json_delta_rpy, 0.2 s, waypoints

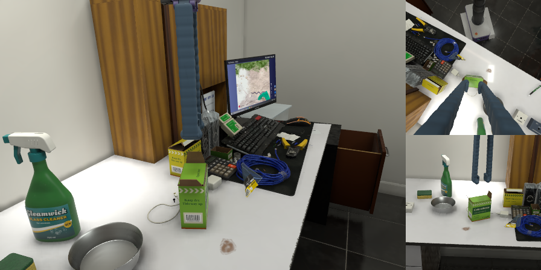R 838 -276 255, 0 0 -100, 35 94 0, 40. Camera 980 312 449, -26 -90 -34, -96 28 -3

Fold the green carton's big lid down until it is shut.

{"arm": {"position": {"x": 0.0, "y": 0.2, "z": 1.3}, "rotation": {"roll": 0.1, "pitch": 0.3, "yaw": 0.0}}}
